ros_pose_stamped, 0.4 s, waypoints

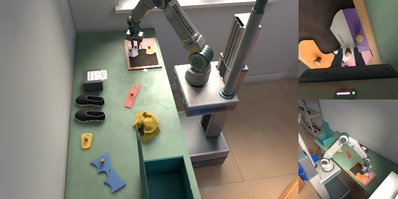R 380 -397 828, -4 -10 -99, 92 -39 0, 29. Base. Camera 535 1014 1936, -12 -63 -77, -99 16 1
pose: {position: {x: 0.3805, y: -0.3974, z: 0.8281}, orientation: {x: 0.833, y: 0.550, z: -0.044, w: 0.030}}
gripper: {position: 0.0294}
base: {forward: 0.0000, left: 0.0000, turn_left: 0.000}

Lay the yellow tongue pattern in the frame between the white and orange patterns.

pose: {position: {x: 0.3826, y: -0.3909, z: 0.8702}, orientation: {x: 0.836, y: 0.547, z: -0.044, w: 0.029}}
base: {forward: -0.0001, left: 0.0000, turn_left: 0.000}
